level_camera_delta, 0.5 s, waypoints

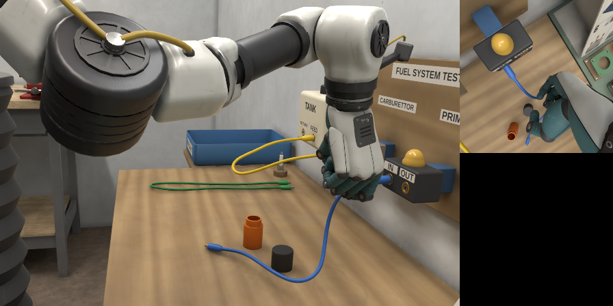R 163 196 612, -26 72 64, 48 67 -57, 11, tips 17 28 106, 17 66 107, 7 43 74, -10 41 65, -21 39 59. Base. Camera 368, 1 25 97, 100 -3 0

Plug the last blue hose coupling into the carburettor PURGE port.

R445512511485437483501t499499500i500500500m500500500r500499500l500500500 B500500501
